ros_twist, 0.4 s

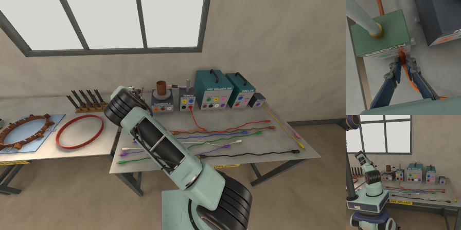R 678 336 846, 42 0 -91, -1 -100 0, 14. Base. Head -4 46. Camera -3 129 1481, 70 -5 -72, -7 -100 0

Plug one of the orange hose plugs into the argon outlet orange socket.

twist: {linear: {x: 0.007, y: -0.002, z: 0.002}, angular: {x: 0.00, y: -0.02, z: -0.02}}
gripper: {position: 0.000}
cmd_vel: {linear: {x: 0.000, y: 0.000}, angular: {z: 0.000}}
head: {pan: 0.00, tilt: 0.00}
